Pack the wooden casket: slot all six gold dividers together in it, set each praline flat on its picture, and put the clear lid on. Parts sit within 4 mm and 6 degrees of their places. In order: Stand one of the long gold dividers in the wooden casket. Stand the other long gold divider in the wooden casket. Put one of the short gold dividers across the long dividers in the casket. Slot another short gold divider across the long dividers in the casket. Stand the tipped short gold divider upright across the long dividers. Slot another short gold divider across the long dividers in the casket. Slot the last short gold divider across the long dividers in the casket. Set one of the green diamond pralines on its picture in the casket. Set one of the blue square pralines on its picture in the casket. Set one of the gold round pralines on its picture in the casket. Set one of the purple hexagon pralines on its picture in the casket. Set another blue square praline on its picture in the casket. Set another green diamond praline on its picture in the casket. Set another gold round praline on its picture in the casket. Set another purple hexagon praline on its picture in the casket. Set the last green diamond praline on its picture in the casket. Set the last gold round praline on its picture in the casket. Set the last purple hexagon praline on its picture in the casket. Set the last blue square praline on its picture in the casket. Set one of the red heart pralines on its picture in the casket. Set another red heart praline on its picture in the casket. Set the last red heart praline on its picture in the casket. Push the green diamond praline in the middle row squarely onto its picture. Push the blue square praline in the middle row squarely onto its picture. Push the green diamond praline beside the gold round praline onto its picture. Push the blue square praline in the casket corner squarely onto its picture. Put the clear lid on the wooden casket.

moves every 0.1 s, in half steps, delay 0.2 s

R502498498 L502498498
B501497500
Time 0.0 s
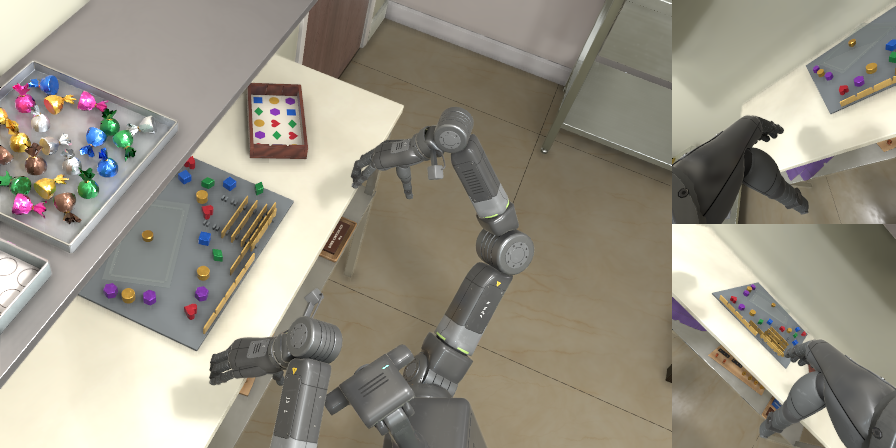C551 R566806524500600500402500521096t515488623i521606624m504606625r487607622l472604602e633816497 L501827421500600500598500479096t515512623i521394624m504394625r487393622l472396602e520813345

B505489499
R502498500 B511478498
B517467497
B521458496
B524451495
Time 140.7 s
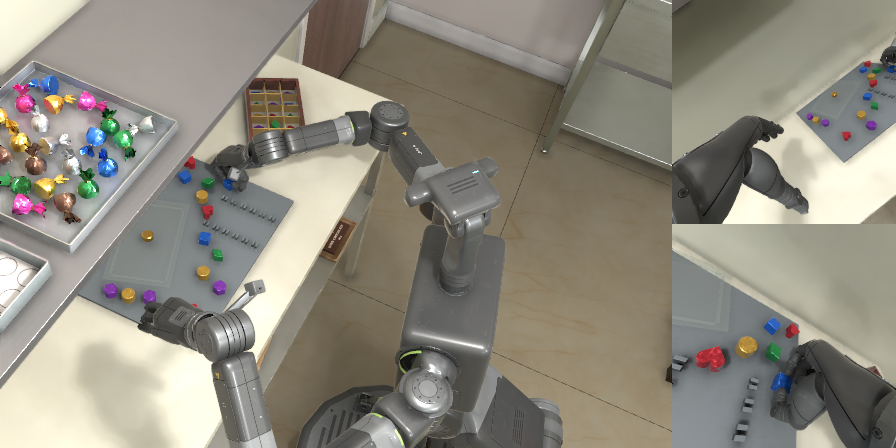C551 R482869574500600500422500562011t518528606i518564607m506544571r490540563l479540557e575822589 L470808430499598518582511444096t515512623i521394624m504394625r487393622l472396602e517812353

R502490500m500500497r500501498l500501498
R502480500t500502499m500500497r500501498l500501498
R502460502500502502500e498480500
R504438504
R509430515502506500500
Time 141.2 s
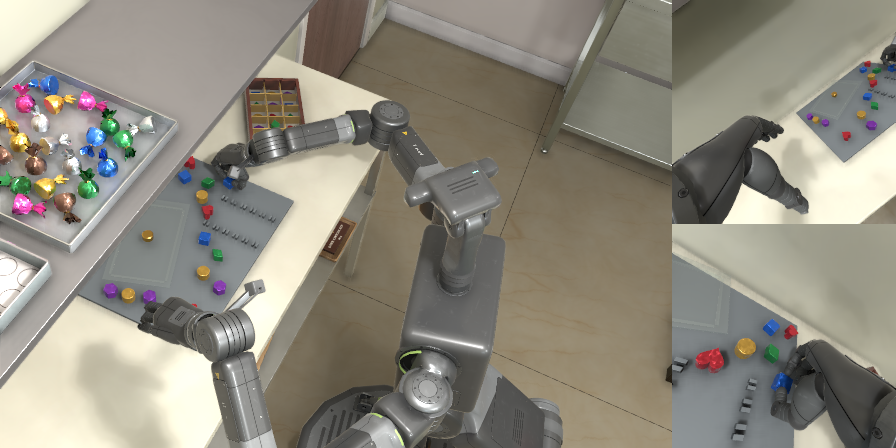C551 R482864574500600500422500563010t518529607i518564608m506544566r490541559l479541554e575821589 L470808430499598518582511444096t515512623i521394624m504394625r487393622l472396602e517812353

R519442534500510500500
R528466560500516500500
R538484581500522500500
R545494594500528500500
R550498604500530500500
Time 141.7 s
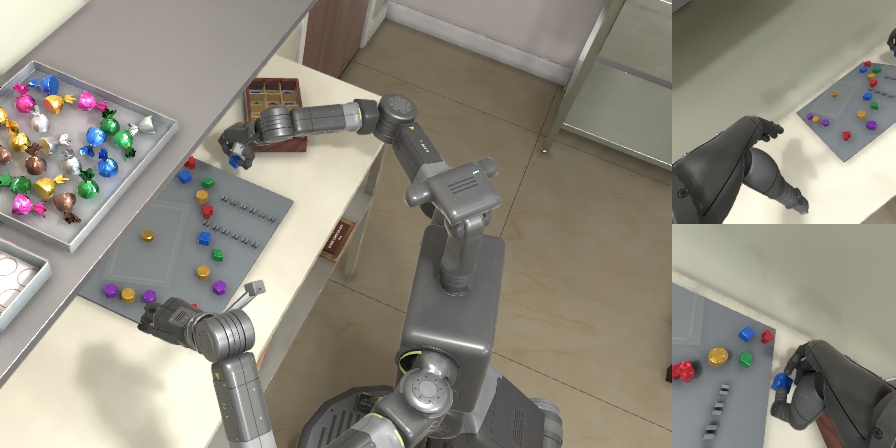C551 R487855584500600500429500570010t518529607i518564608m506544566r490541559l479541554e580817591 L470808430499598518582511444096t515512623i521394624m504394625r487393622l472396602e517812353

R550498606500530500500e541494512
R550498606500530500500e539492510
R550496604500530500500
R550498606502530500500
R548498604502530500500
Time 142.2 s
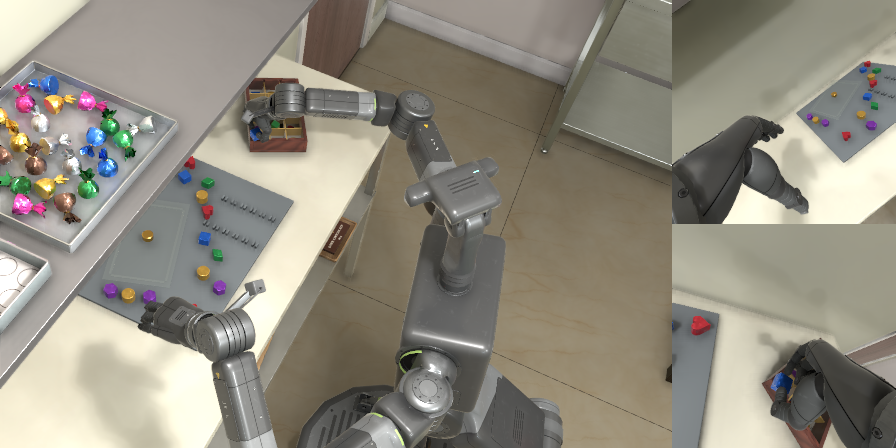C551 R499855611500600500449500586010t518529607i518564608m506544566r490541559l479541554e591816594 L470808430499598518582511444096t515512623i521394624m504394625r487393622l472396602e517812353

R550498606502532500500
R550496604500530500500
R550498602500530500500
R547504598500528500500
R540514587502526500500e496498498
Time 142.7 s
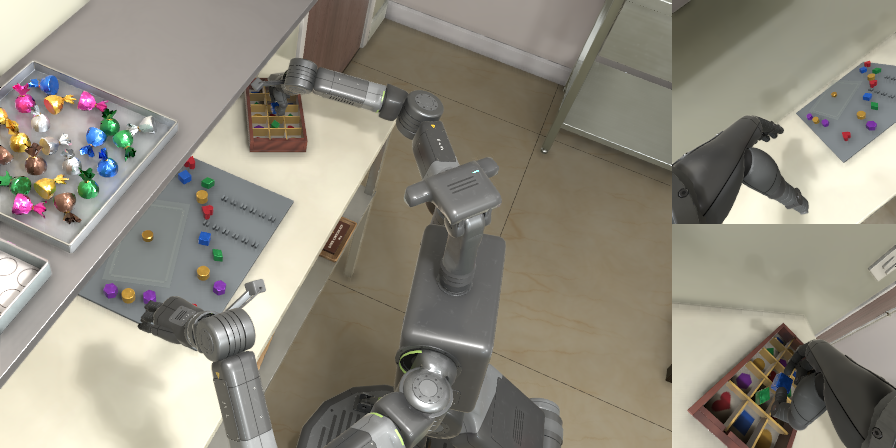C551 R510855636500600499473500596010t518529607i518564608m506544566r490541559l479541554e594817595 L470808430499598518582511444096t515512623i521394624m504394625r487393622l472396602e517812353

R533518569502520500500
R522516546502514500500
R512512523502508500500
hold
hold
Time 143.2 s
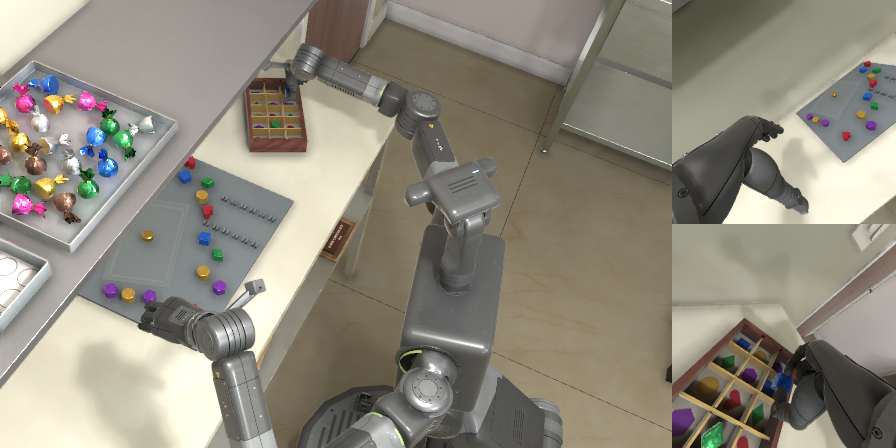C551 R517859652500600500488500599010t518529607i518564608m506544566r490541559l479541554e593817595 L470808430499598518582511444096t515512623i521394624m504394625r487393622l472396602e517812353

hold
R502496498
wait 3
R502494496
hold
hold
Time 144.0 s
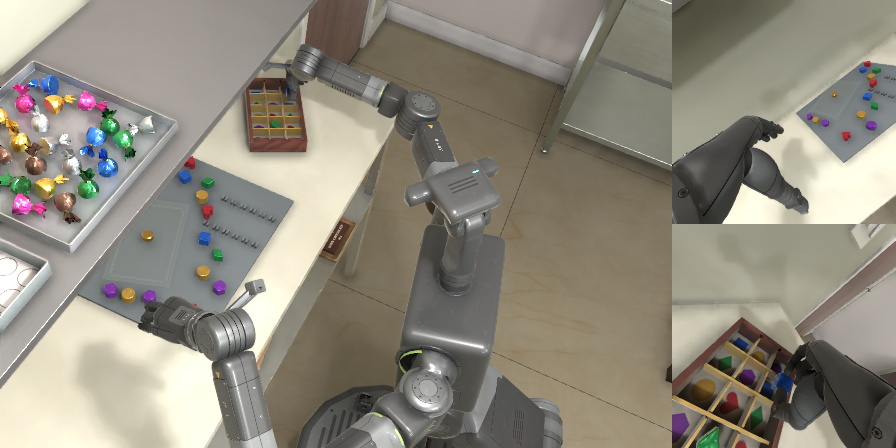C551 R517859652500600500488500599010t518529607i518564608m506544566r490541559l479541554e593817595 L470808430499598518582511444096t515512623i521394624m504394625r487393622l472396602e517812353

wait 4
R502508498
R502520498498502502500
R502528498
R502526498
R502520498
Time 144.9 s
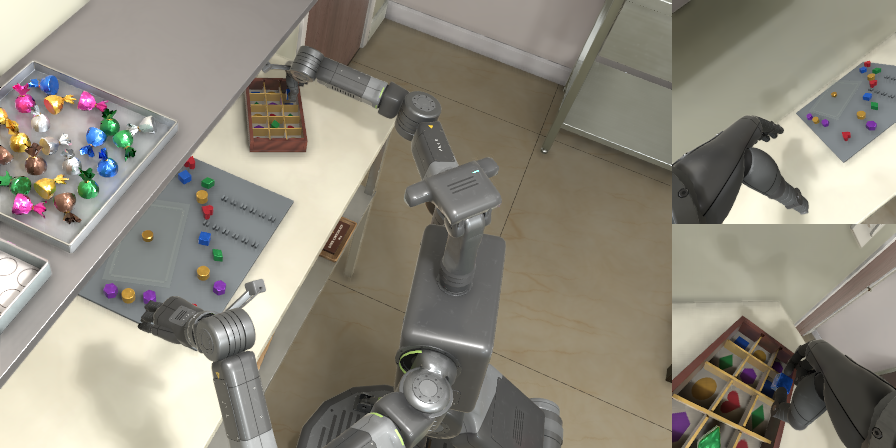C551 R517862652499600500489500599010t518529607i518564608m506544566r490541559l479541554e593818595 L470808430499598518582511444096t515512623i521394624m504394625r487393622l472396602e517812353

R502510498
R502502498
hold
hold
Rt499502499i500497500
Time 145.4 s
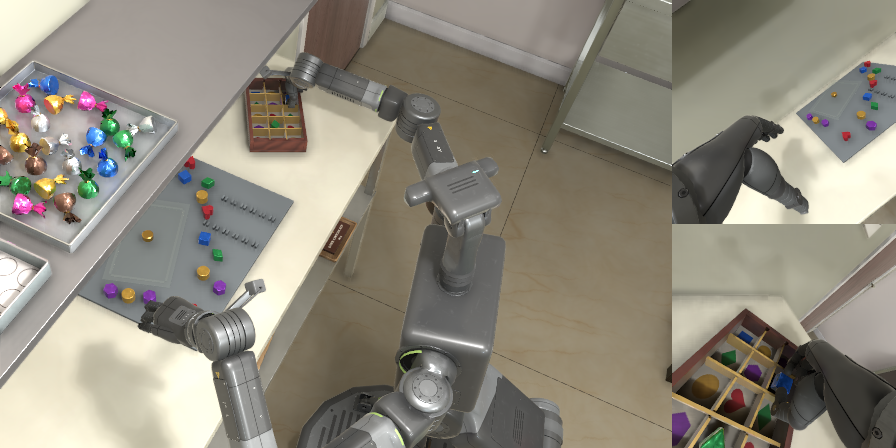C551 R518866652499600499489500599010t518529607i518564608m506544566r490541559l479541554e594819595 L470808430499598518582511444096t515512623i521394624m504394625r487393622l472396602e517812353

Rt500501500i500499500
Rt500499500i500501500
Rt500498500i500502499
Rt500497500
Rt500497500i500503500m500500501r500500501l500500501
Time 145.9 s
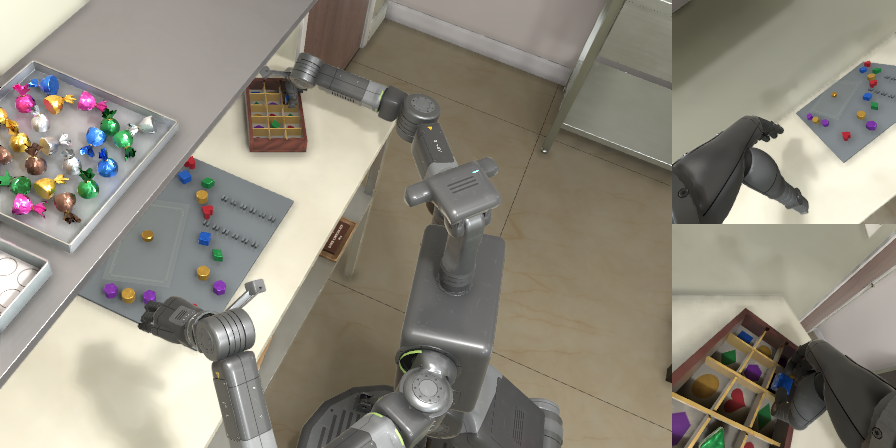C551 R518866652499600499489501599011t517528607i518565608m506544566r490541559l479541554e594819595 L470808430499598518582511444096t515512623i521394624m504394625r487393622l472396602e517812353

Rm500500504r500500502l500499502
Rm500500506l501498503
Rm500500506r500500502l501498503
Rr500500502
Rm500500502l500500502
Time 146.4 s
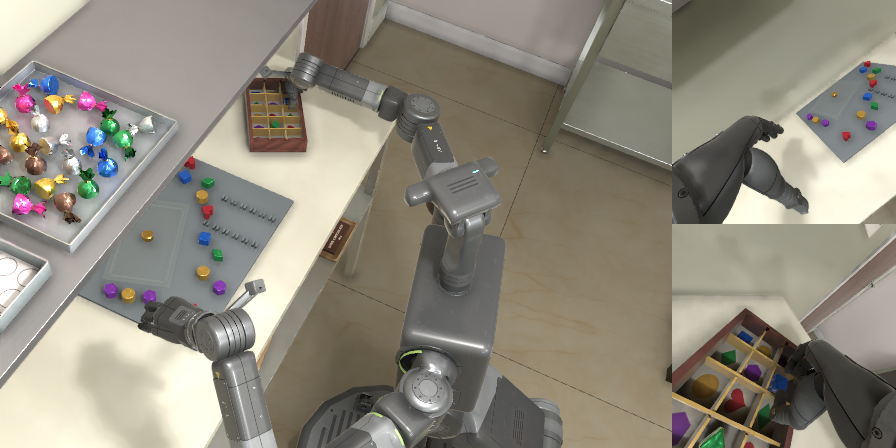C551 R518866652499600499489501599015t517525607i518568608m506544572r490541561l479539557e594819595 L470808430499598518582511444096t515512623i521394624m504394625r487393622l472396602e517812353

Rr500500502
R502492498m500500501
R500482496r499500502l500500501
R497470490502498500500
R485456471502492500500r500500502
R473450448500484500500r500499501
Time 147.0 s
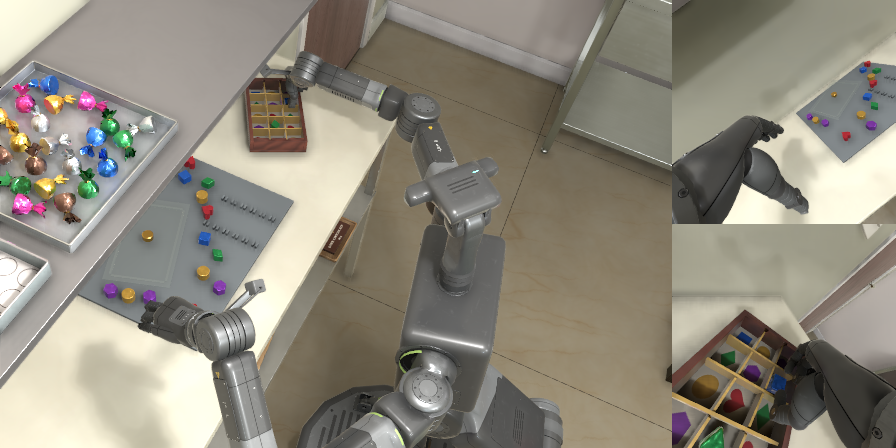C551 R517863652499600500489500599015t517525607i518568608m506544574r490541565l479539559e593819595 L470808430499598518582511444096t515512623i521394624m504394625r487393622l472396602e517812353

R456458420500474500500
R446478399500466500500e494492501
R437490383500462500500e488496497
R432494378500460500500e480496496
R430496374500460500500
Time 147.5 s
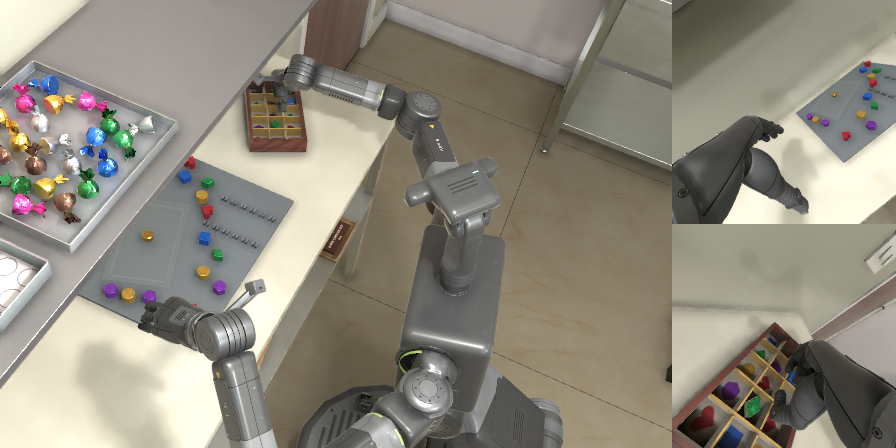C551 R506856632500600500467500594015t517525607i518568608m506544574r490540566l479539559e593817595 L470808430499598518582511444096t515512623i521394624m504394625r487393622l472396602e517812353

R430500372500458500500
R432496374498460500500
R432496374498460500500
R432496374498458500500e442498481
R432498374500458500500e438496478
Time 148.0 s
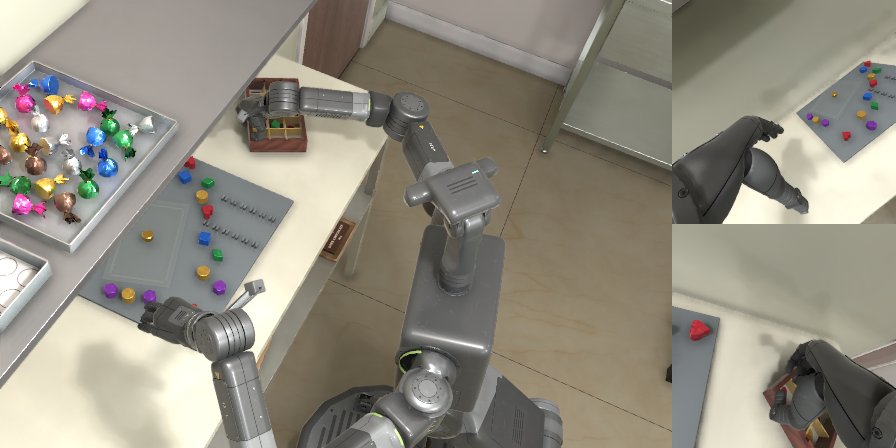C551 R489856601500600500437500577015t517525607i518568608m506544574r490540566l479539559e583818592 L470808430499598518582511444096t515512623i521394624m504394625r487393622l472396602e517812353

R432498378500460502500e435496474
R432504378500460500500
R437516387500462502500
R449530402500468500500
R463532431500478500500
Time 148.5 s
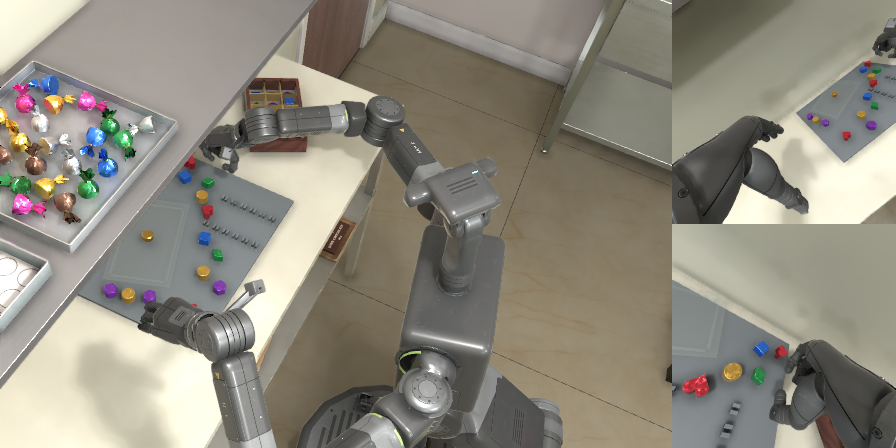C551 R470858569500600500413500549015t517525607i518568608m506544574r490540566l479539559e568818586 L470808430499598518582511444096t515512623i521394624m504394625r487393622l472396602e517812353

R478522456498486502500
R492512481
hold
R502498500500500500500
hold
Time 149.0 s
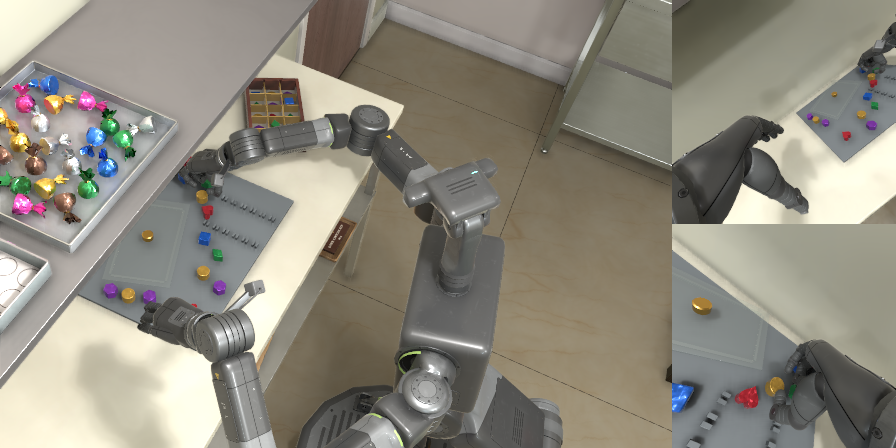C551 R466863561499600500409499541015t517525607i518568608m506544574r490540566l479539559e562821582 L470808430499598518582511444096t515512623i521394624m504394625r487393622l472396602e517812353

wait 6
R502498502
hold
R502498502
hold
hold
R502508502t499497500i499503500
R500518502500502500500
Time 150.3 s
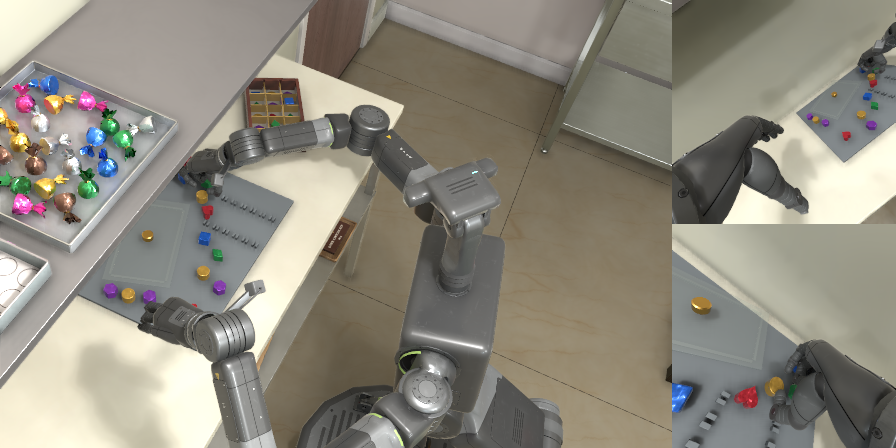C551 R466863561500600500409500541015t517525607i518568608m506544574r490540566l479539559e562821582 L470808430499598518582511444096t515512623i521394624m504394625r487393622l472396602e517812353

R500524502
R502524500e498504498
R502520500i500501500
R502510500
R502504502
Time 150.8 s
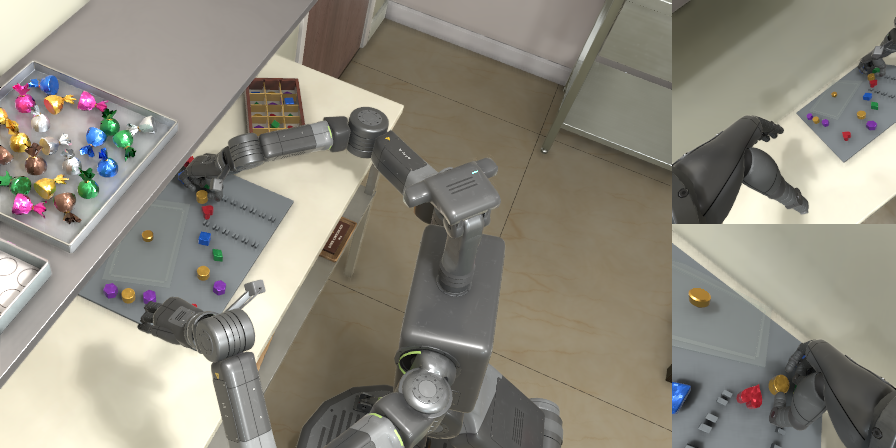C551 R466868561500600500409500542020t517522607i517571608m506544574r490540566l479539559e562822582 L470808430499598518582511444096t515512623i521394624m504394625r487393622l472396602e517812353

hold
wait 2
Rt500503500i500497500
Rt501505500i501495500
Ri501495500
Ri501495500
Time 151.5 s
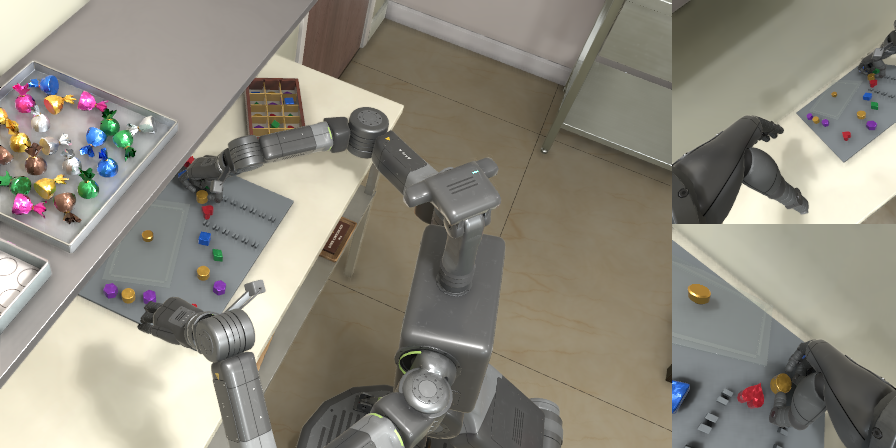C551 R466869562500600500409500542017t517524607i517569608m506544574r490540566l479539559e562822582 L470808430499598518582511444096t515512623i521394624m504394625r487393622l472396602e517812353

Rt500502500i500495500
Rt500499499i500498499m500500499
Rt499500498i500498498m500500497r500500497l501501498
Rt500501498
Rt500504499i500496499m500500497r500500497l501500497
Rm500500497r500500497l500500498
